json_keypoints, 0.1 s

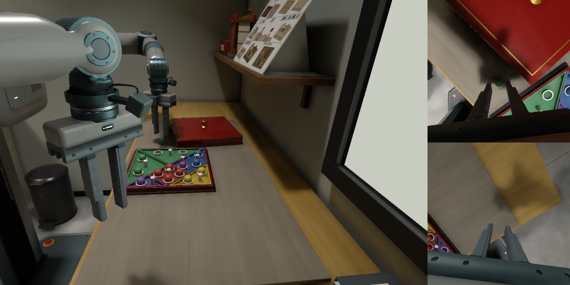R 470 -440 969, 0 0 -100, -64 -76 0, 31. L 504 171 870, 0 0 -100, 87 -50 0, 36. Base. Camera 598 -800 1247, 12 91 -40, 99 -12 4
{"right": {"points": [470.3, -440.3, 1088.9, 486.2, -421.0, 968.9, 453.4, -459.8, 969.0]}, "left": {"points": [504.0, 170.8, 989.6, 528.4, 157.4, 869.6, 480.2, 185.3, 869.6]}, "base": [0.0, 0.0, 0.000]}

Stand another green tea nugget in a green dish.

{"left": {"points": [504.7, 171.0, 977.9, 529.1, 157.6, 857.9, 481.0, 185.5, 857.9]}}
